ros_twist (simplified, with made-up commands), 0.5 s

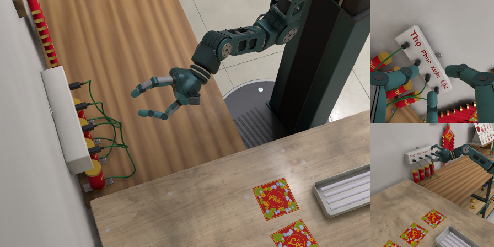R 596 35 279, 97 -22 -4, -17 -85 50, 50, tips 0 -33 153, 28 16 153, -29 17 153. Base. Camera 886 696 1479, -26 -40 -88, -84 54 0

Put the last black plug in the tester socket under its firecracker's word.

finished: true
